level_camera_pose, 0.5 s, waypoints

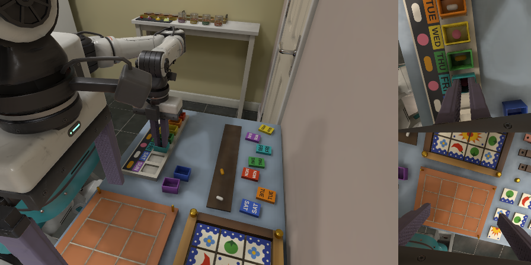R -134 281 169, 0 100 0, -14 0 -99, 128. L -104 474 535, 0 100 0, 97 0 -24, 14. Base. Camera 504, 2 62 78, 100 -3 0
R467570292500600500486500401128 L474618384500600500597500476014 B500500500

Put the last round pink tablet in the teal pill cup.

R466570292 L474618384500600499597500476029
